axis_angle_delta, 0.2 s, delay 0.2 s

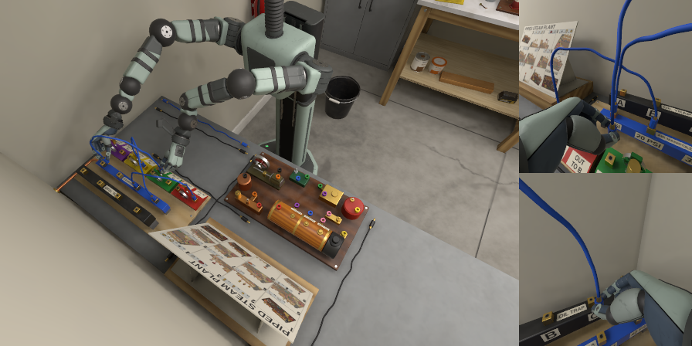R 773 -182 198, 46 60 -65, 80 -60 0, 2, tips 13 30 105, 13 52 105, 5 38 53, -9 36 47. L 655 -30 141, 66 -39 -65, -50 -87 2, 2, tips 13 -29 104, 13 -50 106, 5 -37 53, -9 -36 47. Base. Camera 779 634 994, -35 -38 -86, -68 73 -5

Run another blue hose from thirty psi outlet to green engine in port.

right position: 0.0 -0.1 -3.4; rotation: 0.99 -0.14 -0.09 0.2; gripper: 0.0; thumb: 0.2 1.1 -0.4; index: 0.2 -1.2 -0.4; middle: 0.0 0.0 0.0; ring: 0.0 0.0 0.0
left position: 0.4 0.1 -1.5; rotation: 0.45 -0.78 -0.44 0.1; gripper: 0.0; thumb: 0.1 -1.2 -0.4; index: 0.2 1.2 -0.4; middle: 0.0 0.0 0.0; ring: 0.0 0.0 0.0
